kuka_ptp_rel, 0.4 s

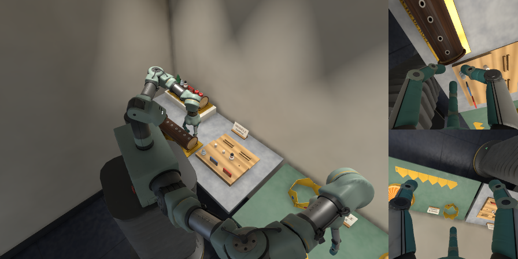R joints -11 125 19 85 -97 120 56, 387 -505 467, 0 0 -100, 0 100 0, 142, tips 0 -82 147, 71 41 147, -71 41 147. L joints 91 60 -100 133 -126 100 65, 357 264 172, -1 0 -100, 92 39 0, 36, tips 0 25 146, 22 -13 146, -22 -13 146. Torso joints 481. Base. Camera -54 -579 1193, 30 61 -73, 89 -45 -1

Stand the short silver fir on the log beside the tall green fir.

R: PTP_REL {A1 0.29, A2 -0.06, A3 -0.08, A4 0.25, A5 -0.07, A6 0.08, A7 0.10}
L: PTP_REL {A1 -6.91, A2 -11.30, A3 -0.20, A4 -6.50, A5 -5.20, A6 -2.24, A7 7.50}
L: GRIP(35.4)
